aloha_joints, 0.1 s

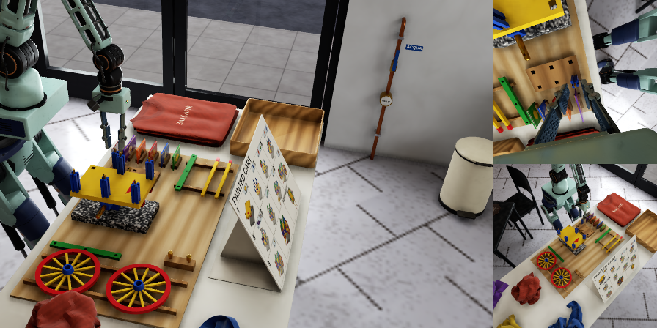R joints 0 13 -8 137 3 30 81, 345 -40 116, 0 0 -100, -100 1 0, 30. Torso joints 363. Base. Camera 955 -1403 1070, -12 81 -57, 98 19 7
[-0.003, 0.225, -0.135, 2.391, 0.049, 0.531, 1.411, 0.22, 0.363, 0.000, 0.000, 0.000]

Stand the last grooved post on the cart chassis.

[-0.002, 0.228, -0.134, 2.390, 0.050, 0.529, 1.409, 0.22, 0.363, 0.000, 0.000, 0.000]
